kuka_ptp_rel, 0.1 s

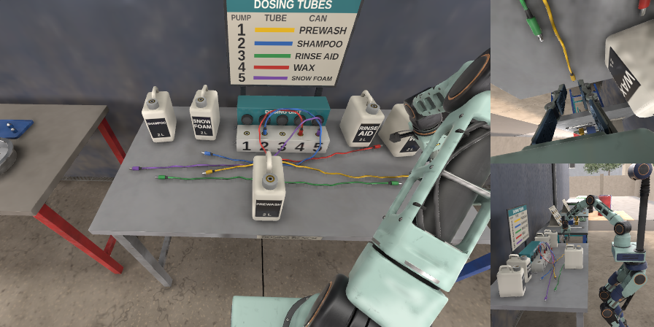R joints 39 51 10 79 -58 43 -85, 537 -480 870, 3 -58 -82, 100 4 0, 30. Torso joints 316. Base. Camera -2 137 1450, 66 2 -75, 3 -100 0

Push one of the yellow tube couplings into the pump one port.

PTP_REL {A1 -0.12, A2 0.10, A3 -0.28, A4 0.29, A5 -0.46, A6 -0.59, A7 0.46}
